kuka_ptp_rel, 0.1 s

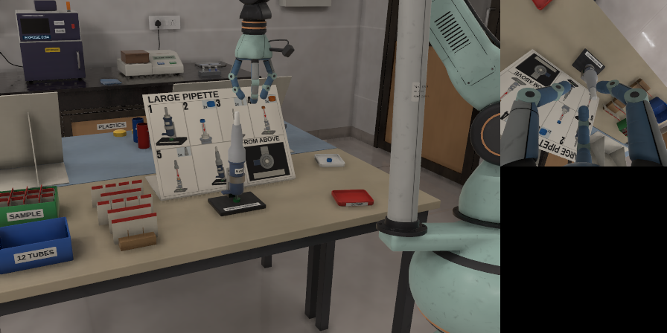R joints -58 26 73 -9 75 -62, 305 461 300, 1 0 -100, -53 85 0, 45, tips 0 -31 147, 26 15 146, -26 15 146. Torso joints 220. Base. Camera -902 531 555, 94 -5 -35, -5 -100 1

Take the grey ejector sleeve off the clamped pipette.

PTP_REL {A1 -0.69, A2 1.40, A3 -2.18, A4 -0.11, A5 1.02, A6 0.03}
GRIP(46.0)
